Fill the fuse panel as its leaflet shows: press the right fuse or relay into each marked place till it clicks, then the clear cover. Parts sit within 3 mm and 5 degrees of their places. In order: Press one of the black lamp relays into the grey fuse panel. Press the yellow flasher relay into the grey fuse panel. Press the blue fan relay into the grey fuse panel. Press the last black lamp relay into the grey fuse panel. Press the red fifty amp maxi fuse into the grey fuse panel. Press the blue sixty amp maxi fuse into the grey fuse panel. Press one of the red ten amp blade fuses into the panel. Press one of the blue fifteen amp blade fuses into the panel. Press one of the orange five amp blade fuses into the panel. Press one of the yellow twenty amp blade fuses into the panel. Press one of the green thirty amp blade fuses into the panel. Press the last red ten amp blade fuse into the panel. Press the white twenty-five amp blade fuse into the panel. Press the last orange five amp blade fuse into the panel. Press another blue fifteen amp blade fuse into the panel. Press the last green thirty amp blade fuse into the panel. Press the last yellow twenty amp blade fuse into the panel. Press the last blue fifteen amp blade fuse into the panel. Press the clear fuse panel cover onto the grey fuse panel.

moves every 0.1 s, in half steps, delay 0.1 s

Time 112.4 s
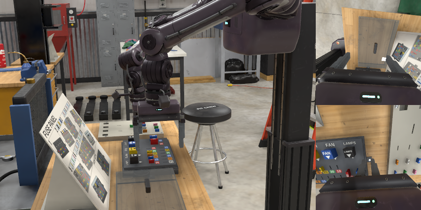C515 R476631634500600500489500599015e502535695 L497603514500600500401500490110e559499491

R475500602e520476556
R476502603
R476502600
R479502595
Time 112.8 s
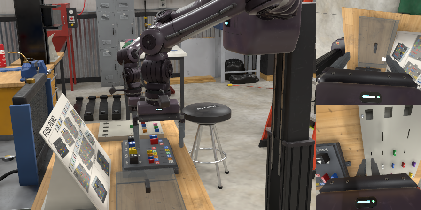C515 R470632656500600500489500599015e508530709 L497602515500600500401500490110e559499491

R482504589
R485508572
R489512547
R494510524
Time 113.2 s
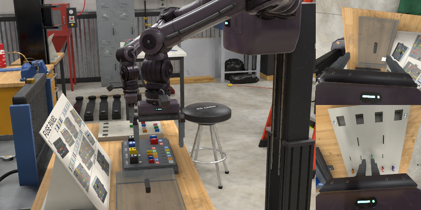C515 R466633674500600500489500599015e514527717 L497602515500600500401500490110e559499491

R500504510
hold
hold
hold
hold
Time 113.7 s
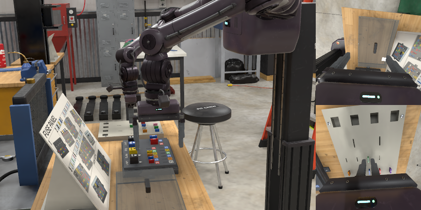C515 R466634676500600500489500599015e514527718 L497602515500600500401500490110e559499491

hold
R501500498
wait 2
R503498500
hold
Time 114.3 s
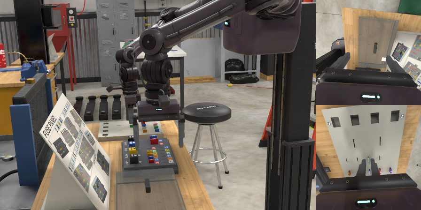C515 R466635676500600500490500599015e514527718 L497602515500600500401500490110e559499491

R503500500
R502510501
R502518501
R503520500
R503516500
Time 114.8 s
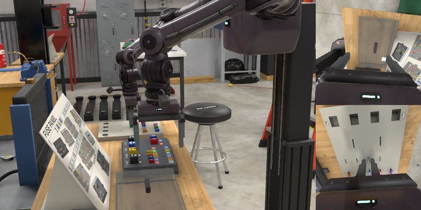C515 R466637676500600500490500599015e514529717 L497602515500600500401500490110e559499491

R502508501
R502502501
hold
R503498500500500500486
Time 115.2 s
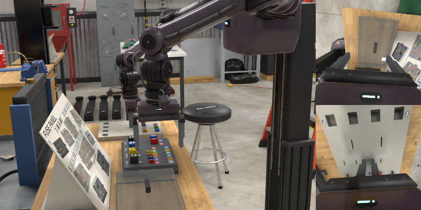C515 R466639676500600500490500599015e514530716 L497602515500600500401500490110e559499491

hold
hold
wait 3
R503496500
R503484500
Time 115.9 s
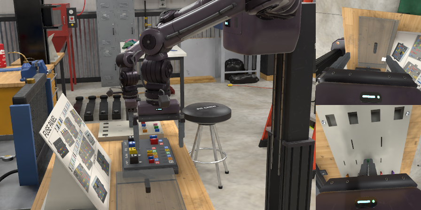C515 R466639676500600500490500599005e514530716 L497602515500600500401500490110e559499491

R504470495e494486501
R513470464e487490490
R521480430e480504474
R525486408e472514461
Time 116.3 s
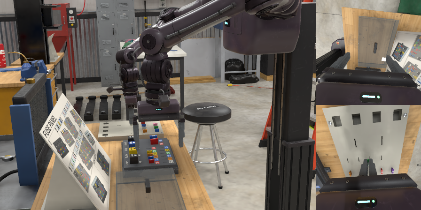C515 R467635672500600500490500599005e513527717 L497602515500600500401500490110e559499491

R527490397e470518451
R529494396e470522444
R531494398e469522436
R531494398e470520431
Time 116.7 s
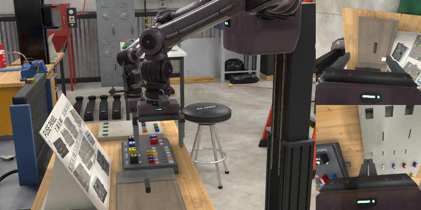C515 R472633650500600500490500599005e507531707 L497602514500600500401500490110e559499491

R531494398
R530494399
R530494399
R528494398
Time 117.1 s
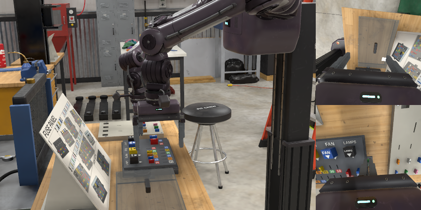C515 R478632627500600500490500599005e502536692 L497602514500600500401500490110e559499491

R528494398e487510409
R528494405e491506410
R525498416e498506418
R519506439
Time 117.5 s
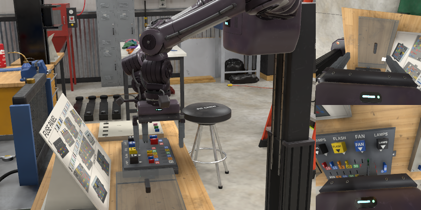C515 R484631604500600500490500599005e499538673 L497603514500600500401500490110e559499491

R513510464
R507508488
hold
hold
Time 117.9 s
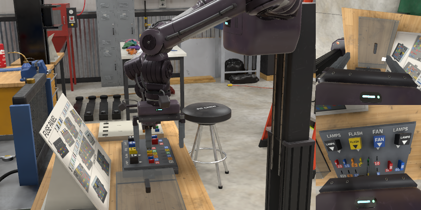C515 R487632594500600500490500599005e500540663 L497603514500600500401500490110e559499491

hold
hold
hold
R502502501
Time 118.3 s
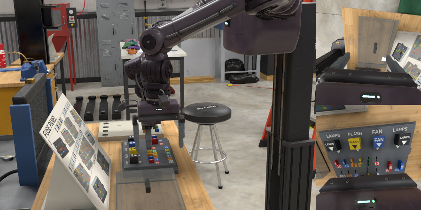C515 R487633595500600500490500599005e500540664 L497602514500600500401500490110e559499491

R500508503
R502512504
R502514504
R502516501
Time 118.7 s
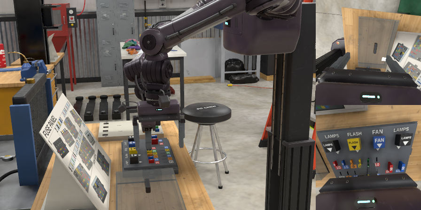C515 R486634595500600500490500599005e500541663 L497602514500600500401500490110e559499491

R502518501
hold
hold
R503504502
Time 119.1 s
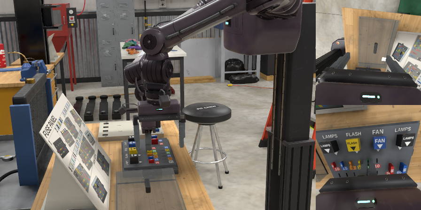C515 R486636595500600500490500599005e500541663 L497602514500600500401500490110e559499491

R503498502
hold
hold
hold
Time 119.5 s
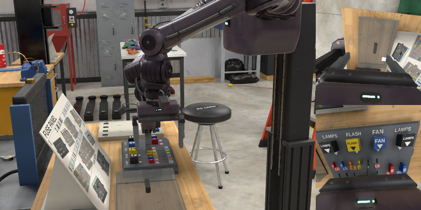C515 R486636595500600500490500599005e500541663 L497603514500600500401500490110e559499491

R504496501500500500510
hold
hold
R502498501
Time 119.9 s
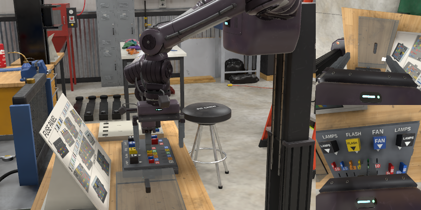C515 R486636595500600501490499599008e500541663 L497603514500600500401500490110e559499491

hold
hold
R502490504
R503472502
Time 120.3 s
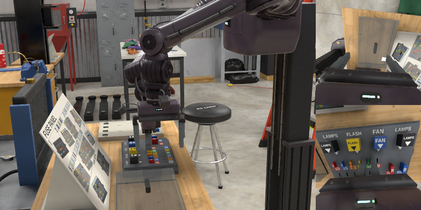C515 R486636595500600500490500599015e500541663 L497602514500600500401500490110e559499491

R500466520
R496472550
R494484579
R493492598e501486587
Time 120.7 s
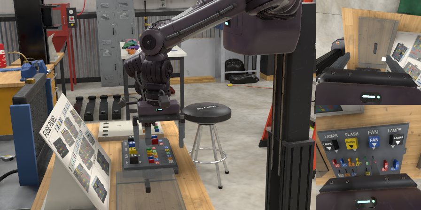C515 R486630599500600500489500599015e499539669 L497603514500600500401500490110e559499491

R491498607e506482590
R490498608
R491500607500500500500
R490502604
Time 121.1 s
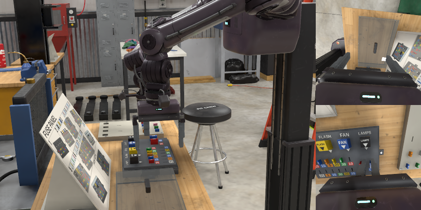C515 R484629622500600500490500599015e501536690 L497602515500600500401500490110e559499491

R490504604
R492504605
R492504608e534474567
R491504607e535472560
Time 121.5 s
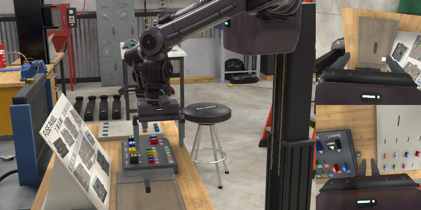C515 R482630645500600500490500599015e509532708 L497602514500600500401500490110e559499491

R489504605e537476554
R492506605e538476549
R493506601
R492506592
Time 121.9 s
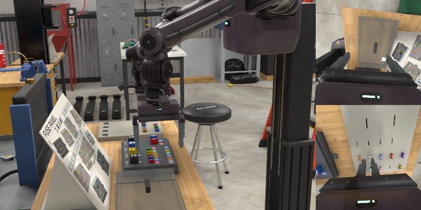C515 R479631669500600500490500599015e518526722 L497602515500600500401500490110e559499491

R493510575
R495514549
R500512526
R501504508
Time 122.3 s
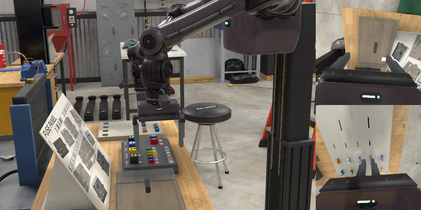C515 R478634685500600500489500599015e524523728 L497602515500600500401500490110e559499491

hold
R503498500
hold
R502504501
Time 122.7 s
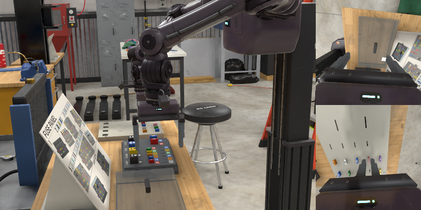C515 R477634687500600500490500599015e524523728 L497602515500600500401500490110e559499491

R502516501
R503522500
R503518500
R503512500
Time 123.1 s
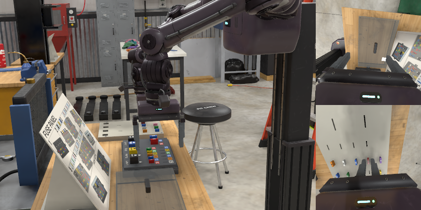C515 R477638687500600500490500599015e523525727 L497602515500600500401500490110e559499491

hold
hold
R502498501500500500486
hold
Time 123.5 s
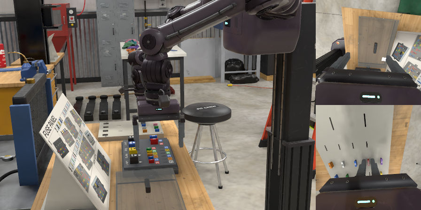C515 R478639687500600500490500599015e523525726 L497602515500600500401500490110e559499491

hold
hold
hold
hold
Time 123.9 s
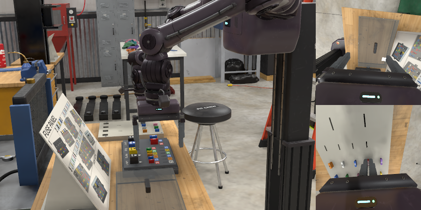C515 R477639687500600500490500599005e523525726 L497602515500600500401500490110e559499491

R503496500
R503482500
R504468495
R506468472
R507476445
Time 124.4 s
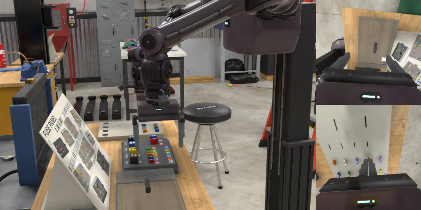C515 R478635686500600500490500599005e524524727 L497602515500600500401500490110e559499491

R510482422e466512469
R511486405e458514460
R511488400
R513488401
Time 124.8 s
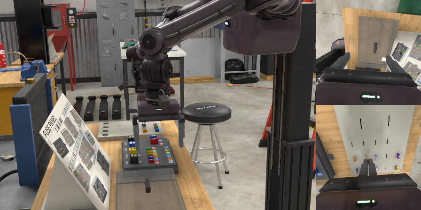C515 R479631667500600500490500599005e518526722 L497602515500600500401500490110e559499491

R514488400
R514488400
R513488401
R513488401e462516425
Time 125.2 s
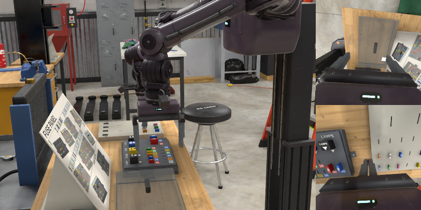C515 R482629645500600500490500599005e509531710 L497602515500600500401500490110e559499491

R512490403e464512419
R511492400e469514416
R513494401e474516412
R513496404e481514410
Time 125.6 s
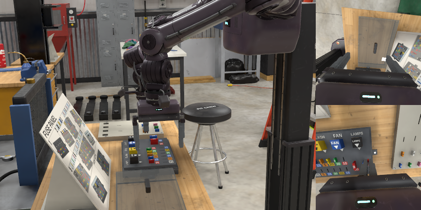C515 R484627622500600500490500599005e502535693 L497603514500600500401500490110e559499491

R513506411e489514413
R510516422499500502500e496514421
R508524451
R503524477
